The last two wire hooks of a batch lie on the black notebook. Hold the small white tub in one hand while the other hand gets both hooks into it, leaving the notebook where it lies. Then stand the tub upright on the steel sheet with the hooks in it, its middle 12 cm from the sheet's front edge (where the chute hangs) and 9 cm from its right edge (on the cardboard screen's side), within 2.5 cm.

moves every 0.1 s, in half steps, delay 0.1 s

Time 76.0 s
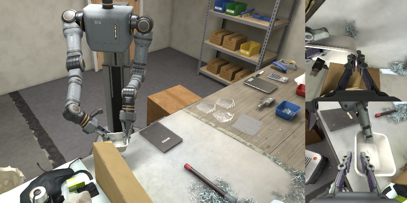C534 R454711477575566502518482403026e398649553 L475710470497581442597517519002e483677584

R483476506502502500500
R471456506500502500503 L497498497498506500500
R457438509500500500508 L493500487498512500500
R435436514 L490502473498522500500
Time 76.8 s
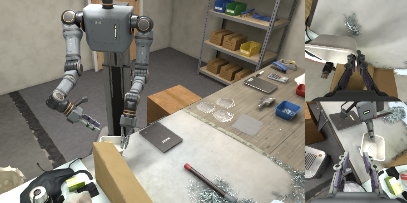C534 R432697480575566501517482403046e389660561 L472712460481581444598518493002e489674573

R404484519500498500504 L485506448498544502500
R424486516 L488516452498536500500
R443490512 L488534455498526500500
R467494507 L491548467500514500500
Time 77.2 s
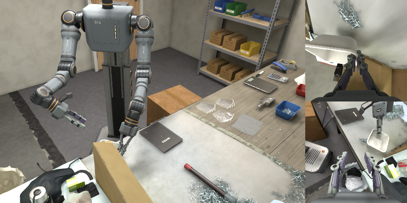C534 R416694482575566501517482403050e380662563 L470716450468580450593518469002e492667560

L493550477500506500500
L496540489
R501498504 L499530496
L500516502
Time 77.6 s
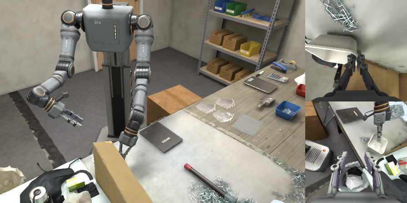C534 R415694482575566501518482403050e379662563 L469725446466580451593518467002e491662554

hold
L499498504
hold
hold
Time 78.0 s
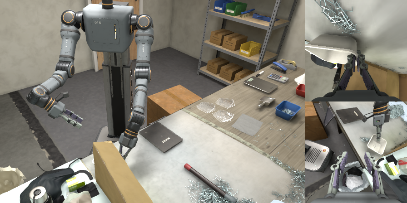C534 R415694482575566502518482403050e379662563 L469726446467580451593518467002e491662554

hold
hold
R500498502 L503496503
hold
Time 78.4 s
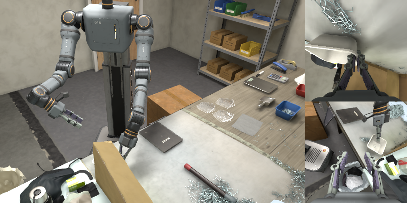C534 R415694482575566502518482403050e379662563 L469726446467580451593518467002e491662554

hold
R500498502
hold
hold
